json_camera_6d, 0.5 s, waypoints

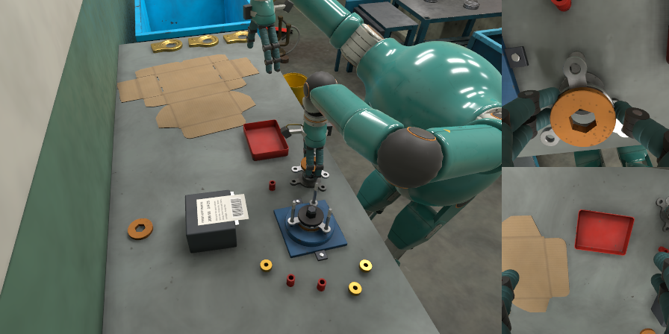R 28 -302 946, 1 72 70, 39 64 -66, 126, tips 0 -75 146, 12 74 147, -12 74 147. L 156 -7 947, 1 72 69, -5 -69 72, 53, tips 0 35 145, 12 -32 147, -12 -37 147. Base. Camera 715, -1 -72 -70
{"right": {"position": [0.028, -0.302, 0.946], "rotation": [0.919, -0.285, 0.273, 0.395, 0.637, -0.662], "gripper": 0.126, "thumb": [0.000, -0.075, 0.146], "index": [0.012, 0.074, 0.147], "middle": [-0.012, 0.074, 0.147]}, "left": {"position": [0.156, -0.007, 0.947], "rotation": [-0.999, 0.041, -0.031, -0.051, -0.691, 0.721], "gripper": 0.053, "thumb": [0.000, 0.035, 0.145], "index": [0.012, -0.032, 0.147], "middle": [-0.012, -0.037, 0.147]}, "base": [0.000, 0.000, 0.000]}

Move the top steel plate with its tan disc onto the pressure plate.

{"right": {"position": [0.028, -0.302, 0.946], "rotation": [0.919, -0.288, 0.270, 0.394, 0.634, -0.665], "gripper": 0.126, "thumb": [0.000, -0.075, 0.146], "index": [0.012, 0.074, 0.147], "middle": [-0.012, 0.074, 0.147]}, "left": {"position": [0.157, 0.011, 0.965], "rotation": [-0.999, 0.042, -0.034, -0.053, -0.691, 0.721], "gripper": 0.054, "thumb": [0.000, 0.037, 0.145], "index": [0.012, -0.034, 0.147], "middle": [-0.012, -0.039, 0.147]}, "base": [0.000, 0.000, 0.000]}
